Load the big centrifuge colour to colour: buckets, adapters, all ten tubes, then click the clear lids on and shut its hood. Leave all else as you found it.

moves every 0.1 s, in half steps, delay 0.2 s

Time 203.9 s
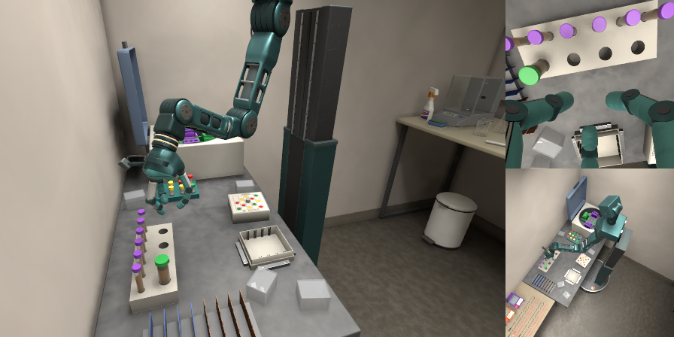C525 R443600396500600502533499594040t500472652i524514652m476514652e485557462

R497548437498486501500
R498552462498492501500
R497546482
R498534494
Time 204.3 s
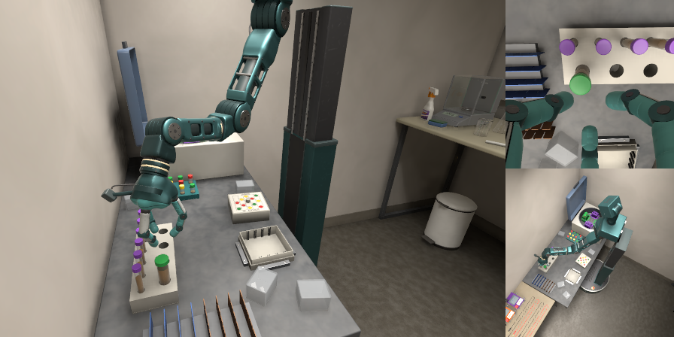C525 R444607380500600501521499598040t500472652i524514652m476514652e482551453

R497518499498500501500
hold
hold
hold
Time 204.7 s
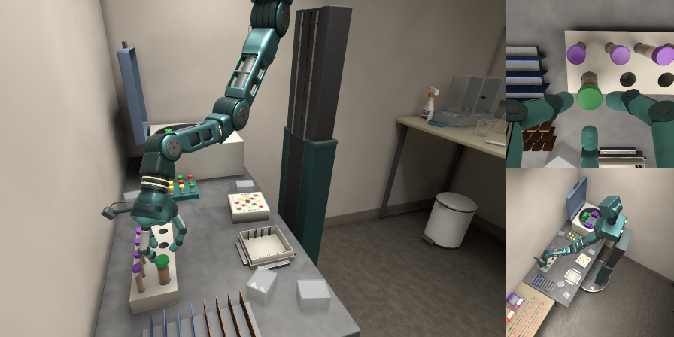C525 R443614378500600500520500598040t500472652i524514652m476514652e481549451

R500506500
R500516500
R500526500
R499530498
R499526498
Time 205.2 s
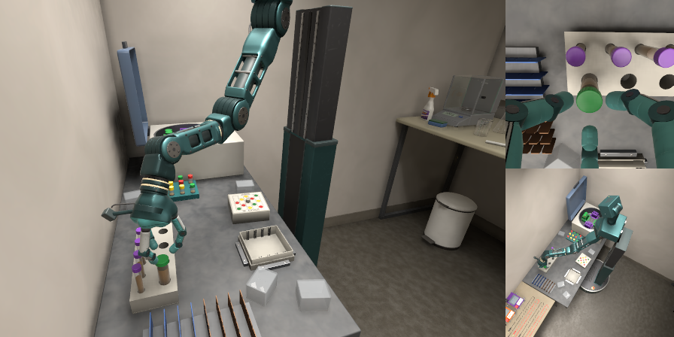C525 R443616378500600500520500598040t500472652i524514652m476514652e481549451

R500520500t500502500i498499500m502499500
R500510500t500504500i496498500m504498500
R500504500t500504500m504498500
Rt500504500i496498500m504497500
